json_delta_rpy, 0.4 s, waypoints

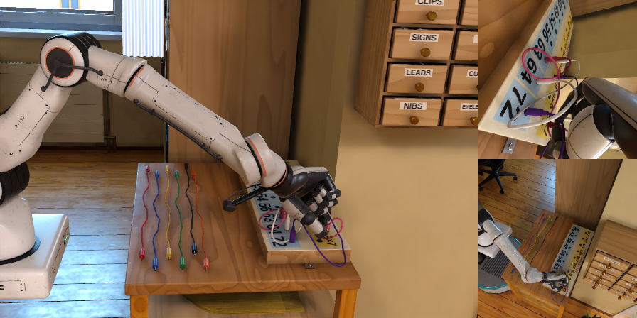R 809 -126 841, 64 -23 -73, 33 94 0, 0, tips 24 54 154, 26 79 157, 9 64 89, -15 61 79, -31 59 72. Base. Camera 454 -1249 1438, 12 93 -35, 99 -11 5

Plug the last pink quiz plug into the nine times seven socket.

{"arm": {"position": {"x": -11.8, "y": 3.3, "z": -4.5}, "rotation": {"roll": 0.0, "pitch": 0.2, "yaw": 0.0}, "thumb": {"thumb_x": 2.1, "thumb_y": 13.1, "thumb_z": -6.1}, "index": {"index_x": 3.0, "index_y": -13.4, "index_z": -6.9}, "middle": {"middle_x": 0.0, "middle_y": 0.0, "middle_z": -0.1}, "ring": {"ring_x": -0.4, "ring_y": 0.5, "ring_z": -0.4}, "little": {"little_x": 0.7, "little_y": -0.1, "little_z": 0.1}}}
